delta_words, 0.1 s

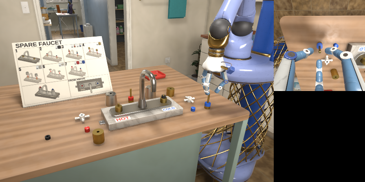R 310 361 808, -1 100 0, -99 -1 15, 37, tips 0 -27 146, 23 13 147, -23 13 147. Base. Camera 1290, 0 41 91, 100 1 0

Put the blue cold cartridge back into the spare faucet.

R down 28 tipaway 0 close 1t500500500i500500500m500500500 B500500500
